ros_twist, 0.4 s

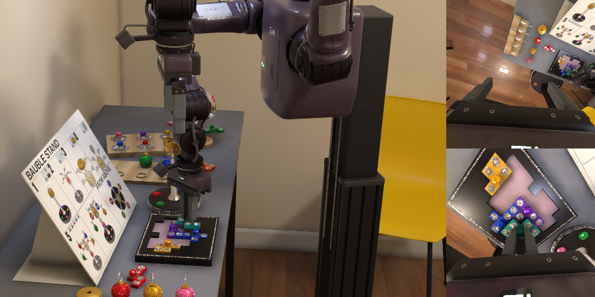R 345 82 57, 0 0 -100, 56 -83 0, 14. L 433 464 455, 0 0 -100, 0 -100 0, 110. Base. Camera 603 1719 899, -19 -91 -37, -98 20 2

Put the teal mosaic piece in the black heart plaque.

right_twist: {linear: {x: 0.001, y: 0.000, z: -0.025}, angular: {x: 0.00, y: 0.00, z: 0.00}}
right_gripper: {position: 0.000}
left_twist: {linear: {x: 0.000, y: 0.000, z: 0.000}, angular: {x: 0.00, y: 0.00, z: 0.00}}
left_gripper: {position: 0.110}
cmd_vel: {linear: {x: 0.000, y: 0.000}, angular: {z: 0.000}}
